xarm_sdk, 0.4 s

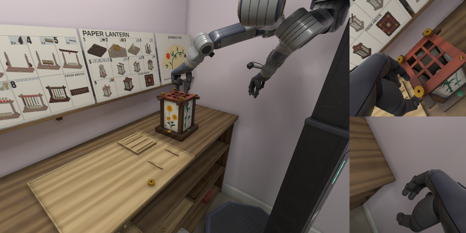R 303 -199 218, 0 0 -100, 83 -56 0, 34, tips 15 23 125, 24 71 126, 6 71 125, -10 40 67, -21 39 60. L 411 224 271, -1 1 -100, -97 -22 1, 22, tips 15 -21 124, 15 -72 125, 6 -44 74, -10 -40 66, -21 -39 59. Base. Camera -256 693 498, 76 -49 -41, -53 -85 3
right.set_servo_cartesian([303.0, -199.1, 217.6, 179.9, 0.1, 56.0])
right.set_gripper_position(298)
right.move_thumb(14.9, 22.6, 124.6)
right.move_index(23.8, 71.3, 125.5)
right.move_middle(6.3, 71.2, 125.1)
right.move_ring(-9.8, 40.2, 66.6)
right.move_little(-21.2, 39.2, 59.9)
left.set_servo_cartesian([411.3, 223.5, 270.6, 179.3, 0.6, -77.1])
left.set_gripper_position(197)
left.move_thumb(15.0, -20.9, 124.4)
left.move_index(15.3, -72.5, 125.4)
left.move_middle(5.8, -43.9, 73.8)
left.move_ring(-10.2, -40.4, 65.6)
left.move_little(-21.1, -39.1, 59.4)
base.move(0.0, 0.0, 0.0)

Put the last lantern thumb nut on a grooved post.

right.set_servo_cartesian([303.1, -199.0, 217.5, 179.8, 0.1, 56.0])
right.set_gripper_position(299)
right.move_thumb(15.0, 22.8, 124.6)
right.move_index(23.7, 70.9, 125.5)
right.move_middle(6.3, 70.7, 125.0)
right.move_ring(-9.9, 41.1, 66.1)
right.move_little(-21.3, 39.1, 59.7)
left.set_servo_cartesian([410.7, 223.1, 297.3, 179.2, 0.6, -77.1])
left.move_thumb(15.2, -20.3, 124.4)
left.move_index(15.1, -72.4, 125.3)
left.move_middle(5.7, -43.9, 74.0)
left.move_ring(-10.2, -40.3, 65.2)
left.move_little(-21.4, -39.1, 58.9)
base.move(0.0, -0.1, 0.0)
